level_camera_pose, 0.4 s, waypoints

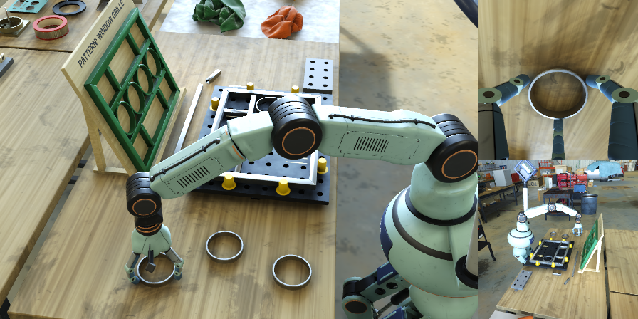R -210 1082 821, 0 100 0, -92 0 39, 99, tips 0 -58 147, 49 28 147, -49 29 147. Base. Camera 1098, 0 67 75, 100 1 0
R447770455500600500408500539099t500500500i500500500m500500500 B500500500

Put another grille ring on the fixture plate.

R447770455500600500408500539075t500527496i468481492m532481492
